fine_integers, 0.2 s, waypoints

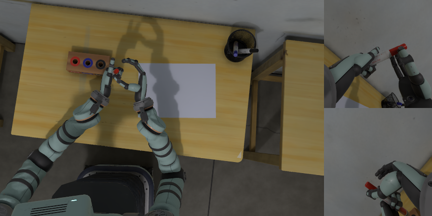R 578 -112 298, 48 82 30, 87 -47 -10, 43, tips 13 10 104, 18 66 105, 4 66 105. L 584 -130 233, 30 -95 13, -96 -29 4, 0, tips 54 -81 67, 19 -35 50, 4 -38 47. Base. Camera 362 -246 1398, 9 1 -100, 3 -100 0
57810,-11198,29786,-13092,-6579,-16826,4318,1306,988,10429,1780,6553,10515,363,6579,10516,58372,-12981,23272,13267,-9339,14696,0,5386,-8057,6665,1916,-3541,5008,399,-3824,4732,0,0,0

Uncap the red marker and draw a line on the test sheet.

56894,-11326,29912,-13315,-7136,-16517,4032,1315,1215,10473,1775,6535,10508,365,6581,10563,58369,-12992,23279,13264,-9340,14698,0,5375,-8016,6737,1930,-3766,4711,403,-4140,4358,-1,1,-1
